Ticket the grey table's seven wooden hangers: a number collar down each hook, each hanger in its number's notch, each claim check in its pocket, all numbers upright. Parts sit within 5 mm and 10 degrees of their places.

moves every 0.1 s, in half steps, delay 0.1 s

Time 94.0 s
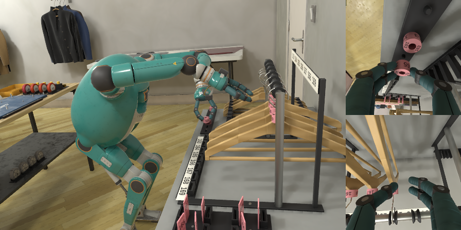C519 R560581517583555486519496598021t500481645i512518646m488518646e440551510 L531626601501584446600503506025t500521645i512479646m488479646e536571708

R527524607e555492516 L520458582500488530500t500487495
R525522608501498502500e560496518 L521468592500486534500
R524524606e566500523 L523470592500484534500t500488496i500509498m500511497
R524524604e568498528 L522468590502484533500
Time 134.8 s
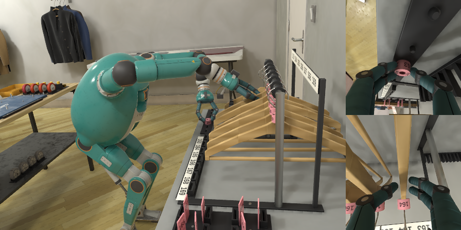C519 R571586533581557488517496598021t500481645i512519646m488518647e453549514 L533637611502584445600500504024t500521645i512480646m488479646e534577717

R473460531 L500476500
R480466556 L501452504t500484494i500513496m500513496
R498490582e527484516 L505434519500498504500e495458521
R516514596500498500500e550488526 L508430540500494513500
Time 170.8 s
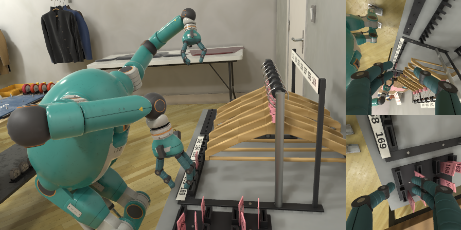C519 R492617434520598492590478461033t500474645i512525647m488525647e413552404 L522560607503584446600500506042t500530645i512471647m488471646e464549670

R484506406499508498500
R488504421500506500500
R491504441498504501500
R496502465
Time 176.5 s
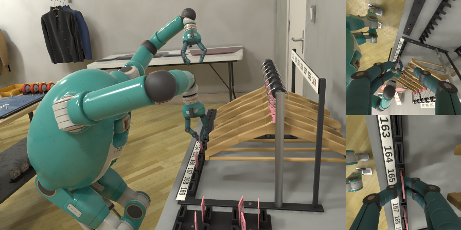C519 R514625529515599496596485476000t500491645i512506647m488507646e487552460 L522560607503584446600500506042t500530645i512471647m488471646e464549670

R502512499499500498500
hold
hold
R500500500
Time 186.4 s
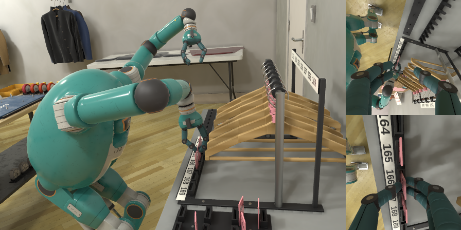C519 R511627513517598495596483479013t500484645i512515647m488515647e481553445 L522560606503584446600500506042t500530645i512471647m488471646e464549670

hold
hold
R499492498499500498500
R496472495499500496500
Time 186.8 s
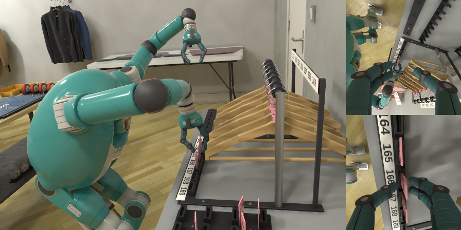C519 R511627513517598495596482479022t500480645i512519647m488519647e481553445 L522560606503584446600500506042t500530645i512471647m488471646e464549670

R487456483500500496500
R473450461501498497500
R462456437500496500500
R463472418499496503500
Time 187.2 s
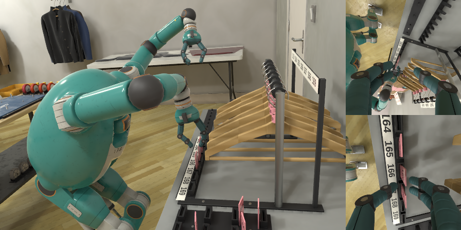C519 R506616505520598496596480480023t500480645i512519647m488519647e473548436 L522560607503584446600500505042t500530645i512471647m488471646e464549670

R465486404500496506500e423494420
R469492398500496506500e413496419
R473494397500496506500
R475498398
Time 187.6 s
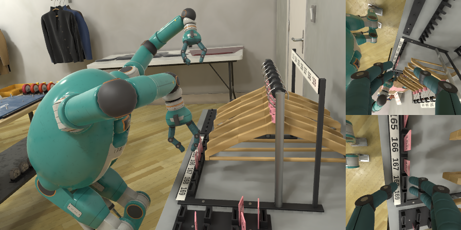C519 R500614486517598497597483483023t500480645i512519647m488519647e455548419 L522560606503584446600500505042t500530645i512471647m488471646e464549670

R477500398500496504500
R481500396500496504500
R487502396500496504500
R495504395500496504500
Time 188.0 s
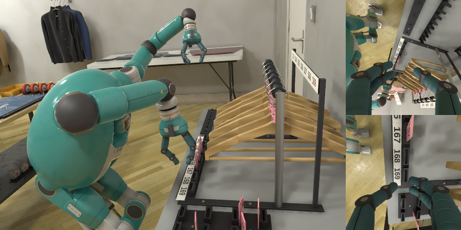C519 R495614461514599498598486486023t500480645i512519647m488519647e434551408 L522560606503584446600500506042t500530645i512471647m488471646e464549670

R502506395500496504500
R508510395500498504500
R514512394501498504500
R519514397501496502500
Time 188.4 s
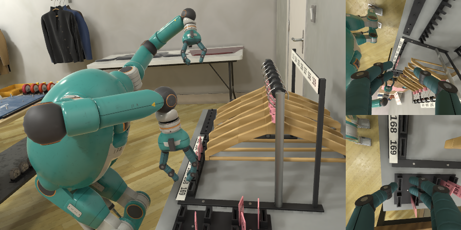C519 R497616437510599499599490488023t500480645i512519647m488519647e423553405 L522560607503584446600500506042t500530645i512471647m488471646e464549670

R520514403499496503500e489502498
R518512410499496503500e498498501
R517510424498496501500
R513508442
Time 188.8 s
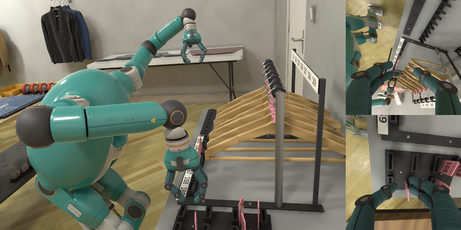C519 R501619418509600500599491491023t500480645i512519647m488519647e422553405 L522560607503584446600500506042t500530645i512471647m488471646e464549670

R508506463
hold
R501500497
hold
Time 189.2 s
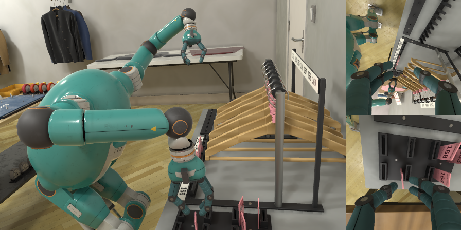C519 R502619413509600499599491491023t500480645i512519647m488519647e422554405 L522560607503584446600500506042t500530645i512471647m488471646e464549670

hold
R501514502t500505500i500495500m500495500
R503526501
R502532499i500495500m500495500
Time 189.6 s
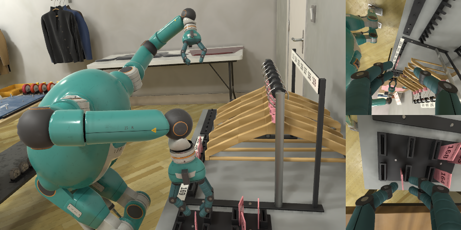C519 R502622413509600499599491491016t500483645i512516647m488516647e423554405 L522560607503584446600500506042t500530645i512471647m488471646e464549670

R500530500t500505500i500494500m500494500
R500524500t500505500i500494500m500494500
R500518500i500494500m500494500
R500510500t500505500i500494500m500494500
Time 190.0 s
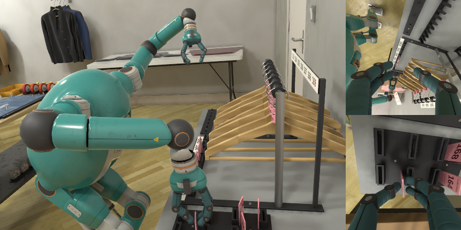C519 R503628413509600499599491491004t500489645i512509647m488509647e424556405 L522560606503584446600500506042t500530645i512471647m488471646e464549670

Rt500505500i500494500m500494500
hold
R500496500t500503498i500497498m500497498
R500478500t500507496i500494496m500494496
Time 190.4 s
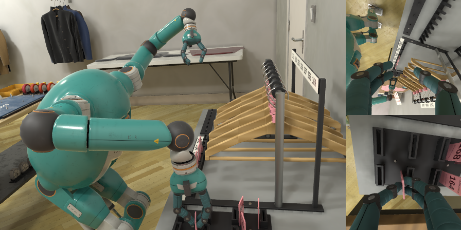C519 R503628413509600499599491491000t500490646i512507648m488507648e423556405 L522560607503584446600500506042t500530645i512471647m488471646e464549670

R499456503t500511494i500492495m500492495
R495442521500502500500t500510495
R491442546501504502500i500492497m500492497
R487464573501506502500
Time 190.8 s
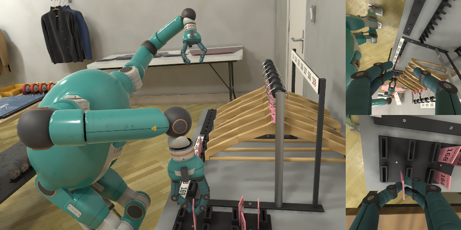C519 R501616420509600499599491489000t500491645i512507646m488507646e422553405 L522560606503584446600500506042t500530645i512471647m488471646e464549670

R482488594500510500500
R479498604500510500500
R482498607502510499500e524490506
R486504607501510497500e535490508
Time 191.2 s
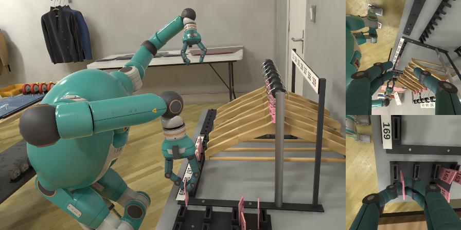C519 R496615443509600498598490482000t500491645i512506646m488506647e425552406 L522560606503584446600500505042t500530645i512471647m488471646e464549670

R494508605500508496500e547492512
R503514595500506494500
R512518583499504492500
R517516562499502492500
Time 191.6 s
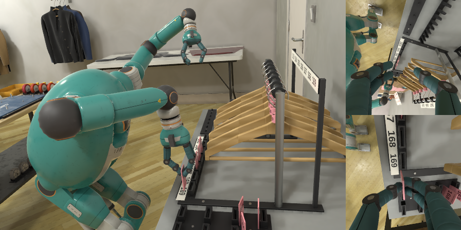C519 R497618460514599496597486478000t500491645i512506646m488506647e437551409 L522560607503584446600500506042t500530645i512471647m488471646e464549670

R515514541500502494500
R509508520500500496500
hold
hold
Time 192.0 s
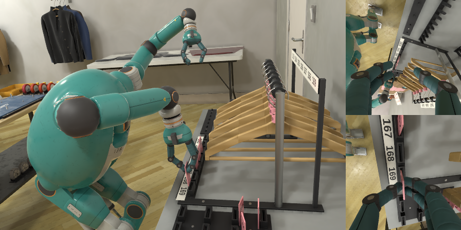C519 R499620466517598496596482478000t500491645i512506646m488506647e442552411 L522560606503584446600500505042t500530645i512471647m488471646e464549670

hold
hold
R504504499
R508508497
R506508500
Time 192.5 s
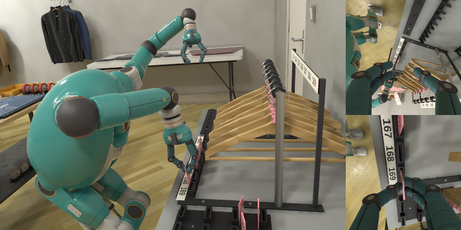C519 R500620466517598496596483478000t500491645i512506646m488506647e442552411 L522560606503584446600500506042t500530645i512471647m488471646e464549670

R503508501
R500516500
R501526497
R502528499
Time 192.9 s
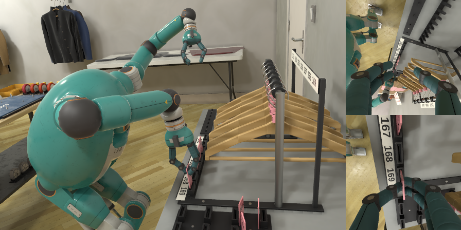C519 R500624466517598496596483478000t500491645i512506646m488506647e443554411 L522560607503584446600500506042t500530645i512471647m488471646e464549670

R502522499499500498500
R500512500
R500504500
hold
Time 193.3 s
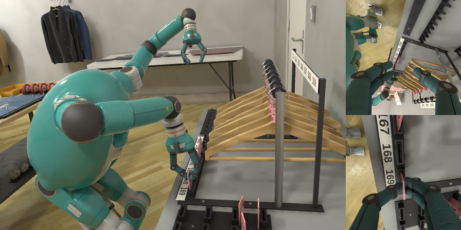C519 R501627466518598496596482478000t500491645i512506646m488506647e444555410 L522560607503584446600500506042t500530645i512471647m488471646e464549670

hold
R500502500t500505498i500496498m500496498
Rt500499500i500499500m500499500
Rt500498500i500502500m500502500
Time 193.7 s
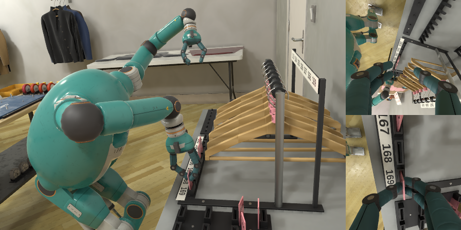C519 R501627466518598496596482478000t500490645i512507647m488507647e444555410 L522560607503584446600500506042t500530645i512471647m488471646e464549670

Rt500497500i500503500m500503500
Rt500497500i500504500m500504500
Rt500492500i500509500m500509500
Ri500510500m500510500
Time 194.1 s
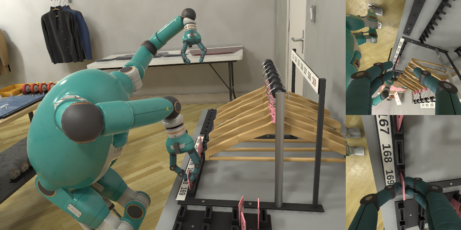C519 R501627466518598496596482478008t500486645i512511647m488511647e444555410 L522560606503584446600500506042t500530645i512471647m488471646e464549670

Rt500494500
Rm500505500
hold
R499488498499500498500
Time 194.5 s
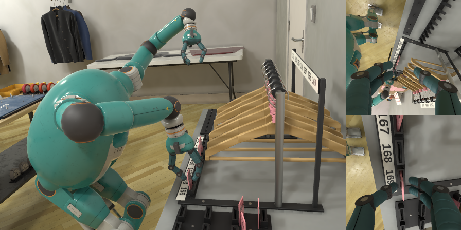C519 R501627466518598496596482478022t500480645i512519647m488519647e444555410 L522560606503584446600500506042t500530645i512471647m488471646e464549670

R496468495500500496500e482482498
R489456481501504497500
R478452459501508502500
R477460438502514506500
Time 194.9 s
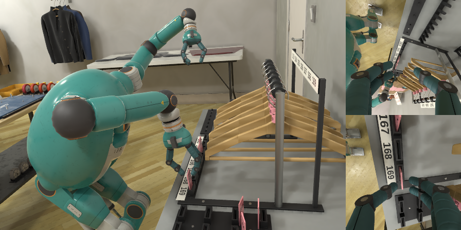C519 R498619461519598496595481475022t500480645i512519647m488519647e436551409 L522560607503584446600500505042t500530645i512471647m488471646e464549670

R485472420503520509500
R510484417502518510500
R545496426501514508500
R571506438502512506500
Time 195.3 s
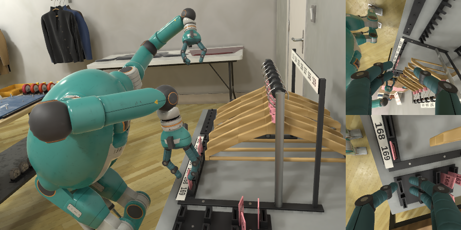C519 R503615443511599496592488462022t500480645i512519647m488519647e430552407 L522560607503584446600500506042t500530645i512471647m488471646e464549670

R582510446501508504500e554504514
R585510452499506503500e560504518
R585510454498506501500e563508521
R580512456498506501500e562510524
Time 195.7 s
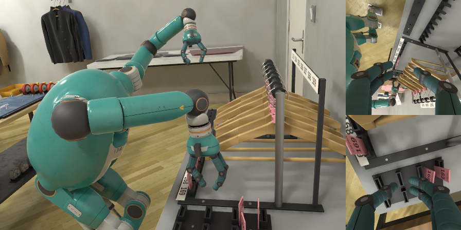C519 R521617432509600496590491457022t500480645i512519647m488520647e443553410 L522560607503584446600500506042t500530645i512471647m488471646e464549670

R573510460498504501500
R559508470500504500500
R543504478
R525502487
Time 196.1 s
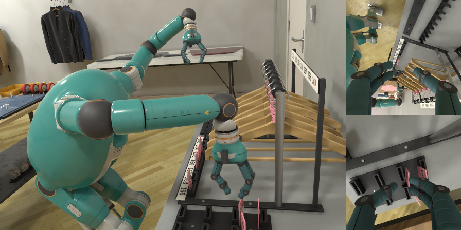C519 R532619426508600497589492455022t500480645i512519647m488520647e453556415 L522560606503584446600500506042t500530645i512471647m488471646e464549670

R511502494
hold
hold
hold
R500514500t500504500i500495500m500495500
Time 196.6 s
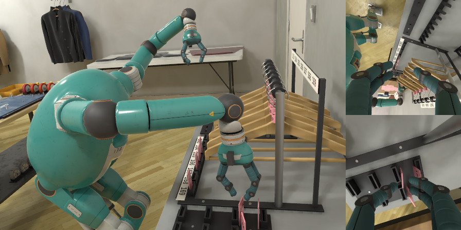C519 R534619426508600496589491455022t500480645i512519647m488520647e454556416 L522560606503584446600500505042t500530645i512471647m488471646e464549670

R501528502
R501536502i500495500m500495500
R500534500t500504501i500495500m500495500
R500528500t500504501i500495500m500495500
